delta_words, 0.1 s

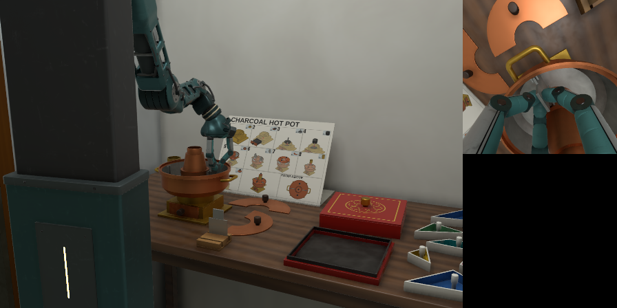R -47 375 1438, 0 100 -3, -100 -1 -5, 0, tips 0 -6 151, 10 6 152, -6 3 151. Base. Camera 542, 0 23 97, 100 0 0

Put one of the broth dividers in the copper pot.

R down 1t500502499i497498498m502498498 B500500500
